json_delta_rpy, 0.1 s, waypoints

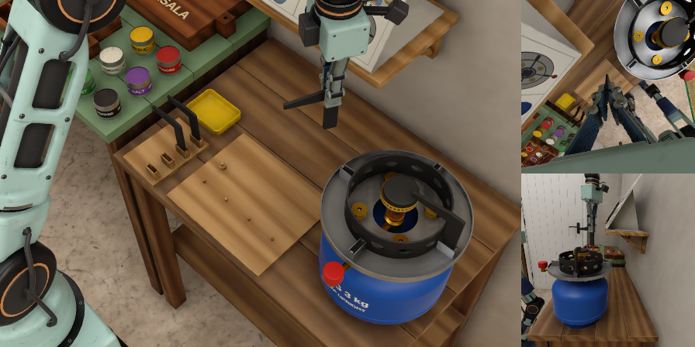R 571 -37 353, 1 0 -100, -46 -89 0, 4. Camera -5 -518 1214, 38 43 -82, 73 -68 -2

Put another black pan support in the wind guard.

{"arm": {"position": {"x": 30.6, "y": -69.7, "z": 20.0}, "rotation": {"roll": 0.0, "pitch": 0.1, "yaw": 12.2}, "grip": 0.00}}
